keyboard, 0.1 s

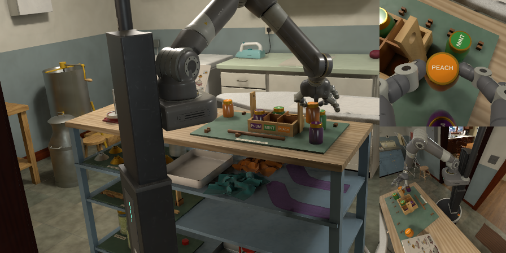R 475 494 1699, 14 71 69, 98 -2 -18, 40, tips 0 -33 175, 30 97 175, 0 30 177, -30 94 176. Base. Camera 645, -2 31 95, 100 8 0

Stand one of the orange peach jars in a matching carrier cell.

> r19 x15
